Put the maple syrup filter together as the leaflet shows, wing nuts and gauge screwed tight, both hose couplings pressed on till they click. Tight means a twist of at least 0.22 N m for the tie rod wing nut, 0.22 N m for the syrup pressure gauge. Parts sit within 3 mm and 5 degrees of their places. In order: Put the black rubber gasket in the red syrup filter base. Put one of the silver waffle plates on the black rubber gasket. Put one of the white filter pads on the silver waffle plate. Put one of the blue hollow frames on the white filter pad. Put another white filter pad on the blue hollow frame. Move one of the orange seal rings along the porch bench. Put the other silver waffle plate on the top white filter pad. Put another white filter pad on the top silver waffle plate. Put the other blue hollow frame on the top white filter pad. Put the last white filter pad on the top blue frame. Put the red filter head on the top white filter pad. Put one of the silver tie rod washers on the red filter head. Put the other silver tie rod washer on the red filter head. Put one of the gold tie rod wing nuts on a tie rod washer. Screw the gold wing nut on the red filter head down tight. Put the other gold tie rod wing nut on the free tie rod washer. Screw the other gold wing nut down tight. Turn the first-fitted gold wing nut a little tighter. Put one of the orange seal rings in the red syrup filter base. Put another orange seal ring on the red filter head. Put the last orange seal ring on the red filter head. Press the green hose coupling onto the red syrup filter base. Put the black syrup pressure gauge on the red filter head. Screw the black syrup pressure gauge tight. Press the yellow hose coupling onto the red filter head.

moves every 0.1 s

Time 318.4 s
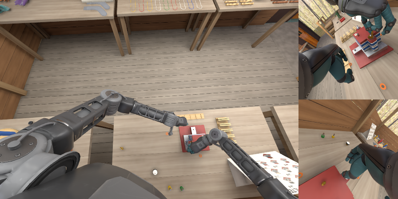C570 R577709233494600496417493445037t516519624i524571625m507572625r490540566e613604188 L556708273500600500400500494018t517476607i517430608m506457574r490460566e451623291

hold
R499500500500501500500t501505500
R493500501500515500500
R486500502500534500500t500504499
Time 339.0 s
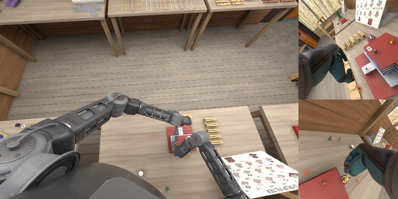C571 R555703230500600500428500430009t515533624i524555625m507559625r489543556e594627169 L564710274500600500400500493018t517476607i517430608m506457574r490460566e459623288

R556503520500483500500
R556503520500483499500
R554503520500483499500
R550502519500484499500
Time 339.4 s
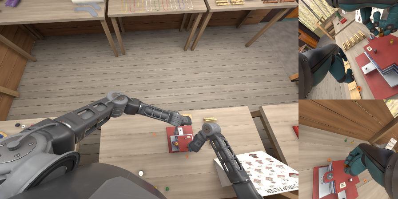C571 R578704238500600500447500415009t515533624i524555625m507559625r489543556e599624180 L564710274500600500400500493018t517476607i517430608m506457574r490460566e458623288

R538501515500488499500 L501500500500499501500
R525501509500492499500
R513501504500495500500 L500500500500500500500
R506501502
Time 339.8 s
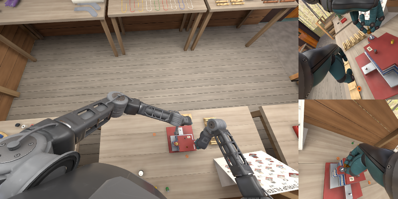C571 R587704242500600500457500410009t515533624i524555625m507559625r489543556e600623186 L564710274500600500400500492018t517476607i517430608m506457574r490460566e459623288

R501500501
hold
hold
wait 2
R500502499t501513496i499498499m498490496
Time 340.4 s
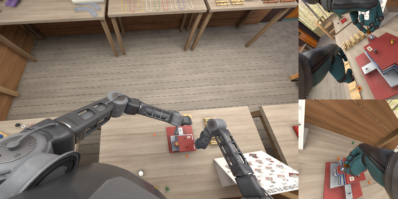C571 R588704242500600500457500410009t515533624i524555625m507559625r489543556e600623186 L564710274500600500400500492018t517476607i517430608m506457574r490460566e459623288

R500504499
R500505498
R500505498
R500505498
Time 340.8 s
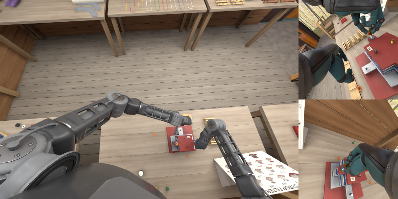C571 R588706241500600500457500410008t516534624i523556625m505558625r489543556e600623186 L564710274500600500400500492018t517476607i517430608m506457574r490460566e459623288

R500505499
R500505499
R500505500
R500506500
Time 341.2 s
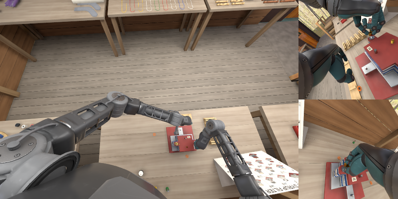C571 R588708241500600500457500410008t516534624i523556625m505558625r489543556e599624186 L564710274500600500400500492018t517476607i517430608m506457574r490460566e459623288

R500506500
R500505500t499512496i500497499
R500505500
R500505500
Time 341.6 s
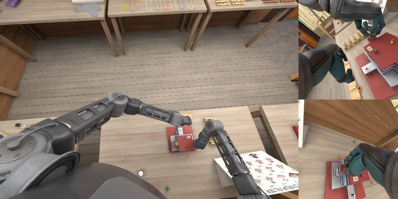C571 R588711241500600500457500410008t516534624i524556625m505558625r489543556e598624187 L564710274500600500400500492018t517476607i517430608m506457574r490460566e459623288

R500505500
R500504500
R500500500t498512496i499498500
hold
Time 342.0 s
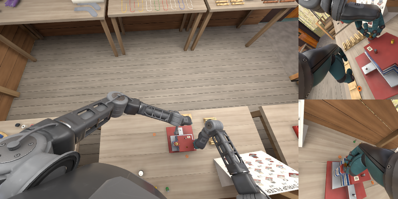C571 R588712241500600500457500410007t516534624i524555624m505558625r489543556e598625187 L564710274500600500400500492018t517476607i517430608m506457574r490460566e459623288

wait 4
R499500500t498509497m500493497
R499499500t499504499i500499500m500497499
Rt500499500i500501500m500501500
R499498499t500497500i500503500m500503500
R498497498498500501500t500496500i500505500m500505500
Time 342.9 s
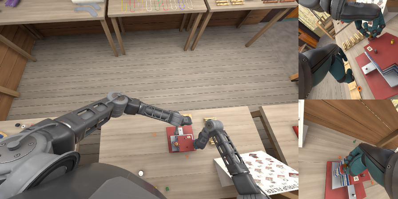C571 R588711241500600500457500410012t516531624i524557625m505560625r489543556e598625187 L564710274500600500400500492018t517476607i517430608m506457574r490460566e459623288

R497496496495504502500t499488500i500514500m500513500r500499504
R498497493495524503500t499488500i500514500m501511500r501499505
R498498490497546503500t499489500m501507500r501499505
R496499489499558502500t500499500i500504500r500499506
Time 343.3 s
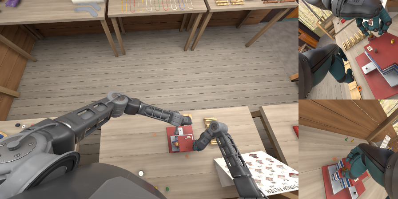C571 R586710238496600495430494429037t515519624i524571625m506571625r490542560e598625182 L564710274500600500400500492018t517476607i517430608m506457574r490460566e459623288

R490499492500560501500t500503500r500499505
R484500499500560500500r500499504
R482500506500561501500t502507500
R485500515500561501500t502507500
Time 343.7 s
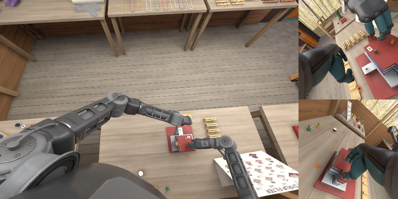C571 R581710238494600500400494508040t514517625i524572625m506571625r490540565e596624162 L564710274500600500400500492018t517476607i517430608m506457574r490460566e459623288

R490499519500553501500t502509499
R493493512501512501500t502509499
R495488502502468500500t501509499
R505489499502445500500t500508499
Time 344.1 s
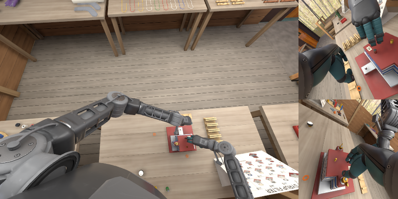C571 R578707242494600502404494528033t517523624i524572625m506571625r490540566e594623159 L564710274500600500400500492018t517476607i517430608m506457574r490460566e459623288

R513494498501439500500
R517499500500438499500t496502500
R517502500500439499500t497497500
R514508496500439499500t499495501
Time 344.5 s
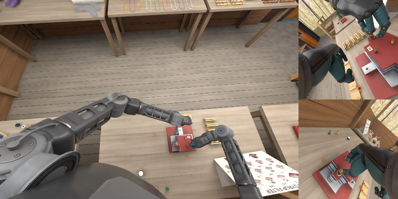C571 R583707241494600497416494445029t515527624i524572625m506571625r490540566e598625179 L564710274500600500400500492018t517476607i517430608m506457574r490460566e459623288

R512511494499446499500t500495500
R507508494499482499500
R504503493499522500500t500498500
R500501491499543500500
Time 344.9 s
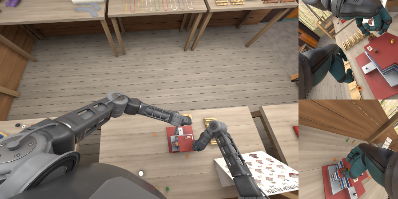C571 R587710238495600495435493425035t514521624i524572625m506571625r490540566e599625184 L564710274500600500400500492018t517476607i517430608m506457574r490460566e459623288

R495500492500548500500
R489500494500549500500
R487501496500548501500t503503500
R485501503500548501500t504504500
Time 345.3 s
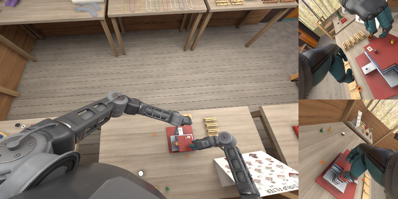C571 R583710237494600499402494484038t513518624i524572625m506571625r490540566e598624168 L564710274500600500400500492018t517476607i517430608m506457574r490460566e459623288

R485500509500548501500t504505500
R488500516500549501500t503507500
R492499518501542501500
R494493510501505500500t501507499
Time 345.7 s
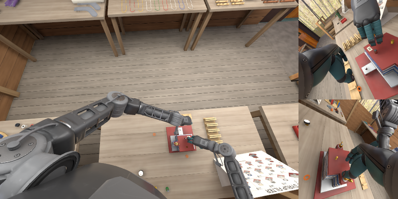C571 R579710242494600503413494548037t517519625i524572625m506571625r490540566e593623154 L564710274500600500400500492018t517476607i517430608m506457574r490460566e459623288

R496488500501465500500t500507499
R505489499501444500500t499506499
R512494499501439500500t498504499
R516499501501438500500t495501499
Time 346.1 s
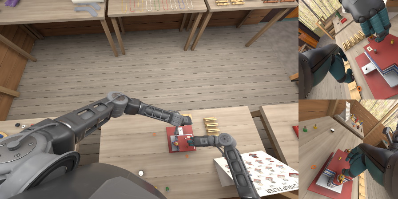C571 R579707241493600500400493497030t520526624i524572625m506571625r490540566e598624169 L564710274500600500400500492018t517476607i517430608m506457574r490460566e459623288

R517502499500439499500t497497500
R514507496499439499500t499495501
R511511494499446499500
R507508494499482500500
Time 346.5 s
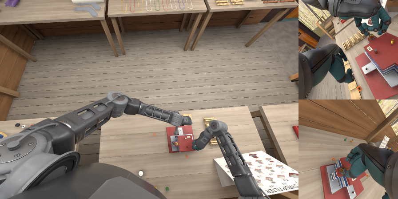C571 R586709240496600495444493417034t515523624i524572625m506571625r490540566e599624186 L564710274500600500400500492018t517476607i517430608m506457574r490460566e459623288

R503504492500522500500t500499500
R499501491500543500500
R494500492499548500500
R490500494499549500500
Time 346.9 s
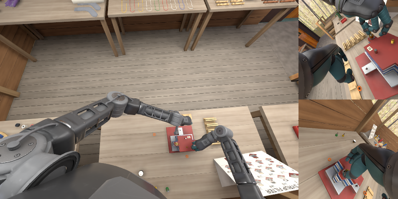C571 R585710237494600497413493451037t512519625i524572625m506571625r490540566e599624176 L564710274500600500400500492018t517476607i517430608m506457574r490460566e459623288

R487500497500548501500t504503500
R485500503500548501500t504505499
R484500510500549501500
R488500516500549501500t503506499e490496467
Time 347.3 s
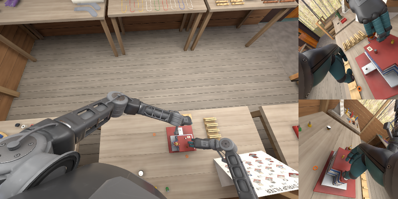C571 R580710239494600501402494519038t515519624i524572625m506571625r490540566e596623160 L564710274500600500400500492018t517476607i517430608m506457574r490460566e459623288

R492500518501545501500t502507499
R496499514501529501500
hold
Rt499506500
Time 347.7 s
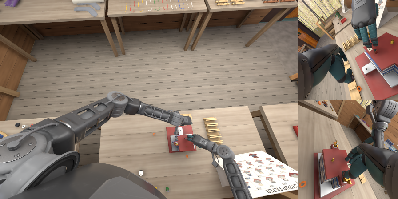C571 R578710243494600503419493558036t517521624i524572625m506571625r490540566e593622153 L564710274500600500400500492018t517476607i517430608m506457574r490460566e459623288

hold
Rt498505500
R499499501501496500500t497504499
R498494497500476499500
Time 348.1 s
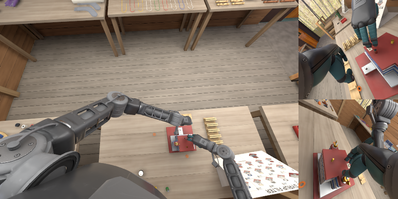C571 R578710244494600504418493557033t517523625i524572625m506571625r490540566e593622153 L564710274500600500400500492018t517476607i517430608m506457574r490460566e459623288

R498489495500454499500t497503499
R506489496501442499500
R513494498500439500500t497500500
R517499499500439500500t497498500
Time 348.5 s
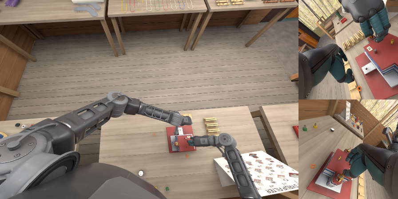C571 R580706241494600500401494486030t515526624i524572625m506571625r490540566e598623170 L564710274500600500400500492018t517476607i517430608m506457574r490460566e459623288

R517503498499439499500t500496501
R515508495499439499500
R511510494499446499500
R507508493499483499500t501499500
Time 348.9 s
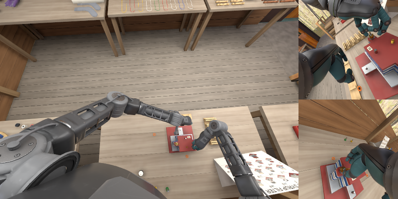C571 R585708240495600495438493422034t514523624i524572625m506571625r490540566e599624187 L564710274500600500400500492018t517476607i517430608m506457574r490460566e459623288

R504504492499523499500
R500501491499543500500
R494500492500547501500
R489500494500548501500
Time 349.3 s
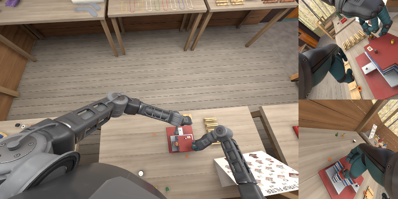C571 R586710238495600496418494443037t513520625i524572625m506571625r490540566e599624177 L564710274500600500400500492018t517476607i517430608m506457574r490460566e459623288

R487500496499549501500
R485500503499549501500t503504500
R485501509500548501500
R487501515501548501500t503506499
